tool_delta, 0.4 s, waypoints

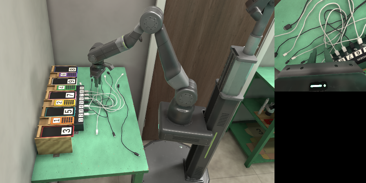R -151 823 1117, 0 100 -1, -32 -1 -95, 24. Camera 895, 7 61 79, 99 -11 0

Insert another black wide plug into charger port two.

R479345497501500555500
